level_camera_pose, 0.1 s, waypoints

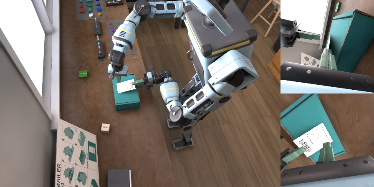R -102 1122 869, 0 100 0, -99 0 10, 0. L -8 1153 867, -97 17 -16, 16 99 3, 0. Base. Camera 1252, 2 82 57, 100 -3 0
R474781467500600500401500510000 L498788467403517484516599503000 B500500500

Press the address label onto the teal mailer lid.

R474791461500600500401500511000 L498789467403517484516599503000 B501500500
